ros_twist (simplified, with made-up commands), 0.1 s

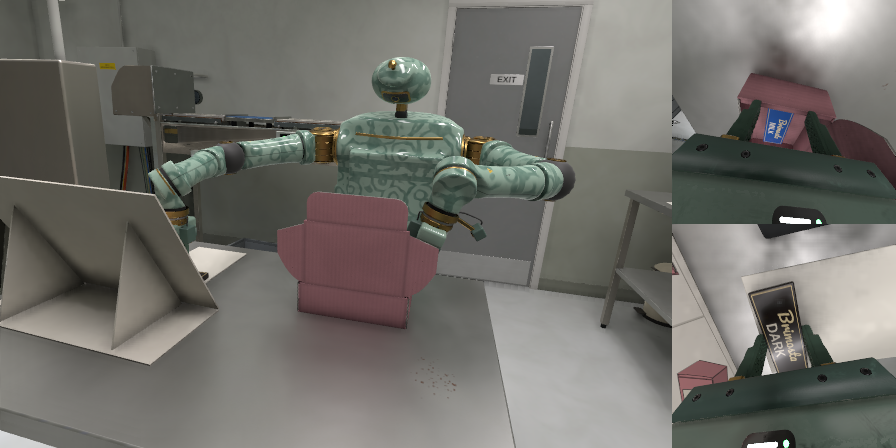R 594 -424 21, 0 -1 -100, -100 -6 0, 49. L 562 101 78, 1 -30 -95, 100 2 0, 62. Base. Camera 1331 143 400, -93 -24 -28, -27 96 4

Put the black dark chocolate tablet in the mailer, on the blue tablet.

right_twist: {linear: {x: 0.005, y: 0.012, z: 0.102}, angular: {x: 0.01, y: -0.05, z: 0.00}}
right_gripper: {position: 0.039}
left_twist: {linear: {x: 0.000, y: 0.000, z: 0.000}, angular: {x: 0.00, y: 0.00, z: 0.00}}
left_gripper: {position: 0.062}
cmd_vel: {linear: {x: 0.000, y: 0.000}, angular: {z: 0.00}}
